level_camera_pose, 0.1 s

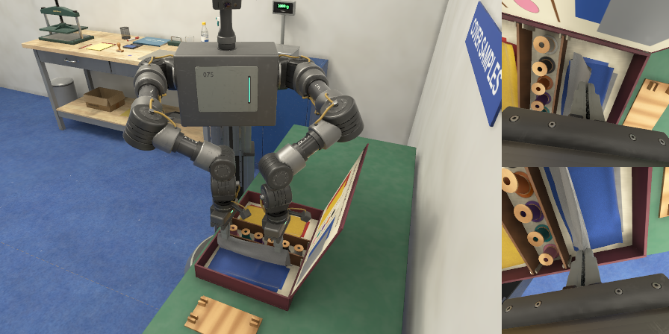R -81 841 853, 0 100 0, -39 0 -92, 2. L 90 824 778, 8 100 -3, -39 0 -92, 2. Base. Camera 1752, 0 56 83, 100 0 0
R480710463500600500461500408002 L522706445508600497461500408002 B500500500

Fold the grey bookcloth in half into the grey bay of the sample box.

R479711461500600500461500408004 L521708442508600496461500408003
